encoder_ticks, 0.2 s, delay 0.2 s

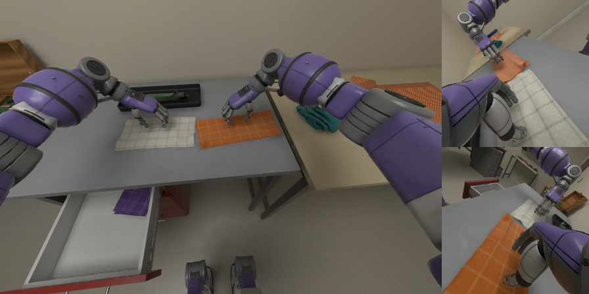R joints 99 29 -72 59 106 -76 -74, 585 -109 845, 0 0 -100, -11 99 0, 50, tips 15 14 125, 21 79 126, 4 79 125, -13 80 122. L joints 95 37 -62 55 104 -81 -81, 590 215 844, 0 -1 -100, 1 100 -1, 50, tips 15 -15 124, 21 -80 125, 4 -80 125, -13 -80 122. Torso joints 392. Base. Head -5 55. Camera 171 -6 1260, 57 -5 -82, -9 -100 0
3174,2377,1228,2717,3257,1189,1201,50,15,14,125,21,79,126,4,79,125,-13,80,122,3125,2468,1345,2670,3227,1122,1131,50,15,-15,124,21,-80,125,4,-80,125,-13,-80,122,392,0,0,2048,1992,2673

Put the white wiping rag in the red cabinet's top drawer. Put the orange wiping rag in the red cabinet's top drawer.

3149,2366,1230,2691,3250,1205,1172,50,15,14,125,21,79,126,4,80,126,-13,80,122,3106,2447,1347,2628,3218,1137,1095,50,15,-14,124,21,-80,125,4,-80,125,-13,-79,122,392,0,0,2048,1992,2673
